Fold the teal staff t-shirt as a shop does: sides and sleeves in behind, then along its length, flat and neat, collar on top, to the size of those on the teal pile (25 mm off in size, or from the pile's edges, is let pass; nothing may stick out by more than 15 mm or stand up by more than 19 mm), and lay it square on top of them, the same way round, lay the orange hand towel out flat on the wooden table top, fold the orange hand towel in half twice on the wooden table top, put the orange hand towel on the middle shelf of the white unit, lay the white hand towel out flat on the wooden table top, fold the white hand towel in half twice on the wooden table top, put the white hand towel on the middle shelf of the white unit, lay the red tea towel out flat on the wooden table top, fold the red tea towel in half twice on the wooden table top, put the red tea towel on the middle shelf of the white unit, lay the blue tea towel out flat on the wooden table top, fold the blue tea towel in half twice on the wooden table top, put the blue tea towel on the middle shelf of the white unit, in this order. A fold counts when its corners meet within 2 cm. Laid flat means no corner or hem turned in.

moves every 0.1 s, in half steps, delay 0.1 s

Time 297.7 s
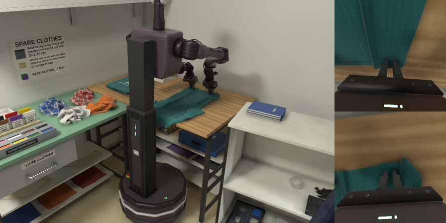C525 R602713781522593528577501436013e595612696 L566713808522593528423500564013e475659749

R536504511503504497500 L537502518503504497500
R536504511504504499500 L539502516503504497500
R532502509506504498500 L537502515504504496500
R529502506 L530502513
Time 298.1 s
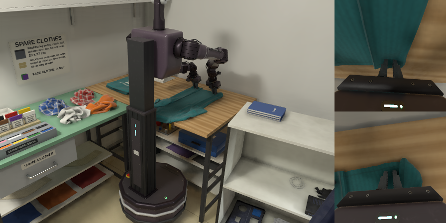C525 R610713784525592530575501434013e594613697 L574713812525592530425499566013e482654753

R521504503 L521502508501502499500
R511504501501502499500 L511502503
hold
hold
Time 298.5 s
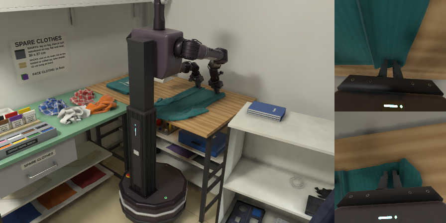C525 R613713785526591531575502433013e594613697 L578713814526592531425499567013e485652754

hold
R500496497e495494507 L500494497
R500488497 L500484497
R497476497 L497474497
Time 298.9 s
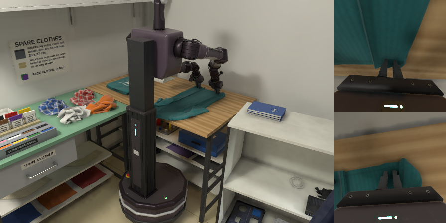C525 R613712785526591531575502433013e594612697 L579711814526592531426499567013e485652754

R495466494500500500503 L495466494501500499503
R496464493 L495466494500500500500
R496468490497498503508 L495474491497498503507
R501472486496498504500 L498480489496498504500
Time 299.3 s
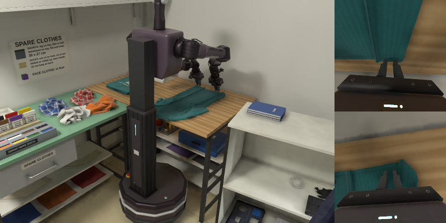C525 R613705784525592530575502434021e597608695 L578704813525592530425499566020e484653753

R504472480494498505506 L500484484494498505504
R509474468493498504500 L500486482494498505500
R514474461493498504505 L500486476493498504504
R515476454493498504500 L502486469493498504500
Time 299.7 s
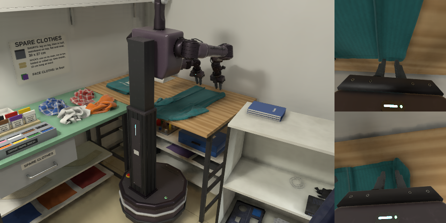C525 R615700778522594526576501435032e602604691 L578702810522594526424499565028e486652752

R519478449494498505505e521478476 L504488465494498505504
R523480442493500507500 L504492465494498505500
R526482439493500507503 L504494462493500504500
R520486447493498504500 L503496468494500502500
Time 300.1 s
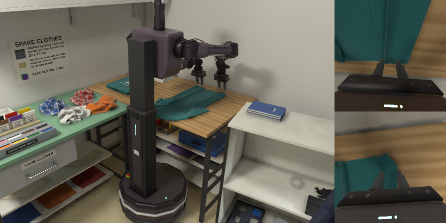C525 R620696766518596522576501435040e607599682 L579700802518596521424500565032e488653749

R515490460 L502498475497498503500
R505494479
hold
hold
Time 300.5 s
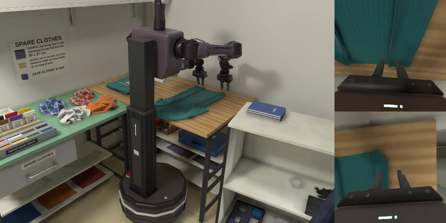C525 R623695761517596520577500436040e610598678 L580700799517596520423500564032e489653748

L497498500
hold
hold
L496498498
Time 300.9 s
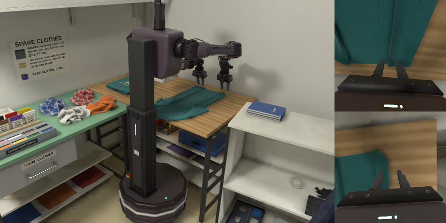C525 R623695761517596520577500436040e609598678 L580700799517596520423500564032e489653748

R496496498 L496496498
hold
hold
hold
L499510501
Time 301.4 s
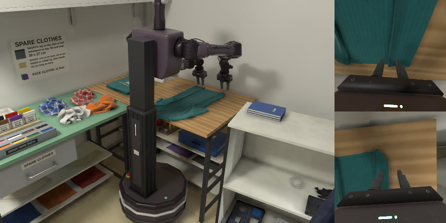C525 R623694761517596520577500436040e610598678 L580700798517596520423500564032e489653748

L500522503501500501500
L501530504
L501536504501500501500
L500534503501500501500
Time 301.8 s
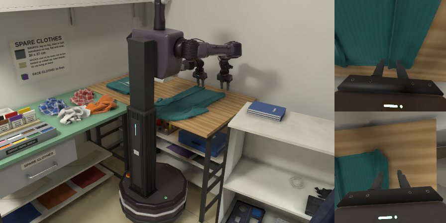C525 R623694761517596520577500436040e610598678 L581707799515597521423498564032e490652749

L499526501
L497520500
L497516497
L497512497
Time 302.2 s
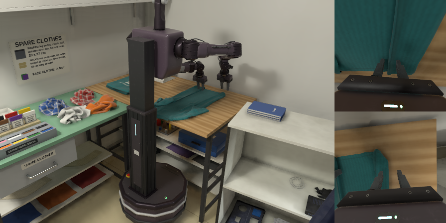C525 R623694761517596520577500436040e610598678 L581712800515597521423498564032e490652749

L497506500500500500496
L494502502
L491500502500500500490
L491498502
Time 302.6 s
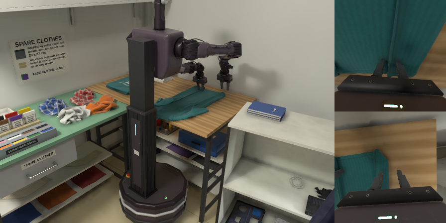C525 R623694761517596520577500436040e610598678 L580713800515597521423498564032e490652749

L493498504501498501490
L493500504501498501493
L493500504501500501490
L491498502
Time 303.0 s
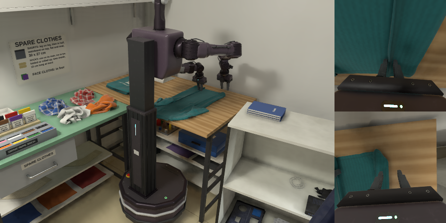C525 R623694761517596520577500436040e609598678 L579713801514597522423497563012e490651750

L491498502501500501494
L491500505503498503494
L491498505
L493500504501500501500
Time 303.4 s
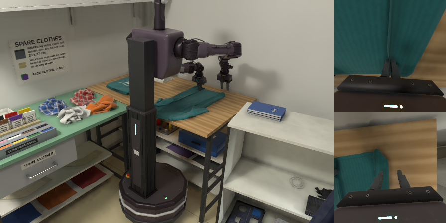C525 R623694761517596520577500436040e609598678 L578713802512596524422494563003e489651750

L496500501501500501495
L499494499
L500488494
L505484493
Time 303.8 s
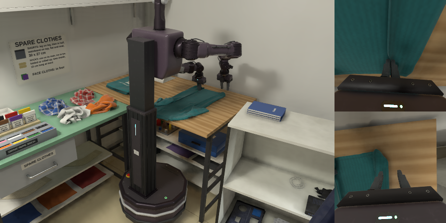C525 R623694761517596520577500436040e609598678 L578712802511596524422493563002e489651751

L508484491
L509488489
L511494488
L512498487
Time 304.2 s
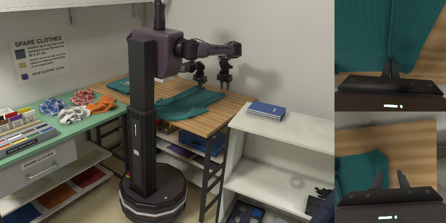C525 R623694761517596520577500436040e609598678 L580710800511596524422493563002e491651750

L515500487
L513500488
L508500491
L502500493
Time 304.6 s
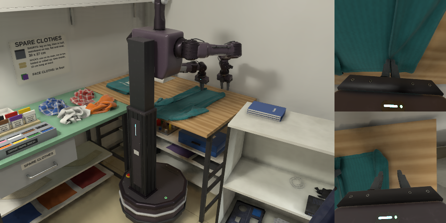C525 R623694761517596520577500436040e610598678 L584710797511596524422493563002e494649750

hold
hold
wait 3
L496498501
hold
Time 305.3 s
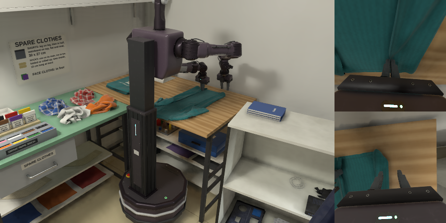C525 R623694761517596520577500436040e610598678 L584711797511596524422493563002e494649749

hold
hold
L497504500
L499510499500500500516
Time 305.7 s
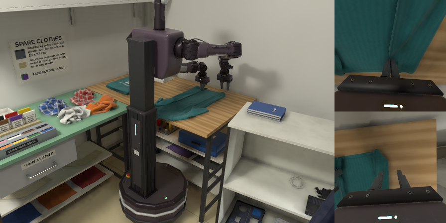C525 R623694761517596520577500436040e610598678 L584711797511596524422493563002e494649750

L503506495
L506502492501500499532
L509498489
L508496488
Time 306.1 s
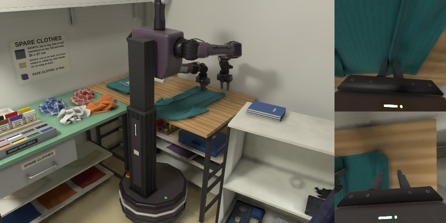C525 R623694761517596520577500436040e610598678 L586712795511596525422493563030e495648749

L503488492
L497478497
R494498500 L497466500
R493498501 L497458500
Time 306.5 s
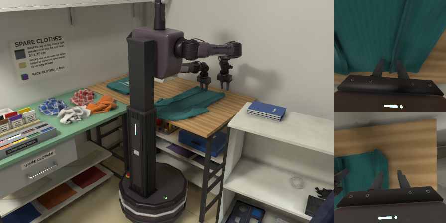C525 R622694761517596520577500436040e609598678 L587707795512596525422493563034e495648749

R493498504 L494458500500504500500
R490498506 L492462499500510500500
R485500513 L473468500500518503500
R480504520 L449470500501528504503
